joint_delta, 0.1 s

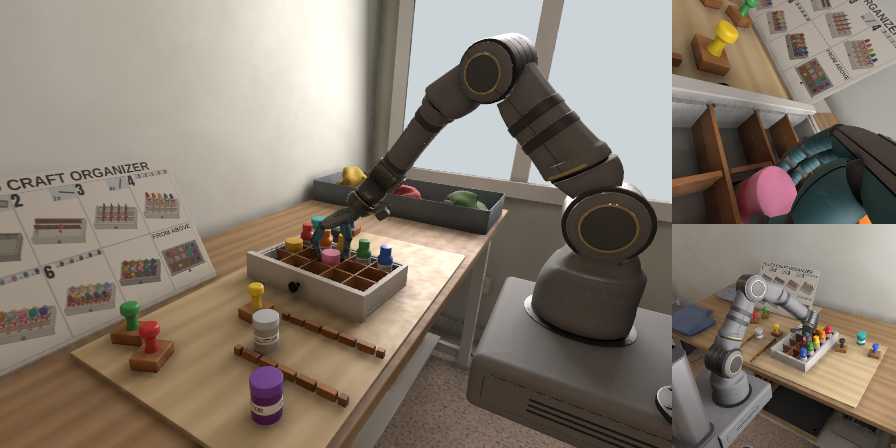R joints -1 35 -22 105 80 39 -110, 537 -57 75, 4 1 -100, 87 50 4, 38, tips 13 15 104, 18 66 105, 4 65 105. Torso joints 507. Base. Camera 121 638 421, 48 -82 -32, -86 -52 4

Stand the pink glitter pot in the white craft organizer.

R500500500498496504500502t500500500i500502500m500502500 B500500500
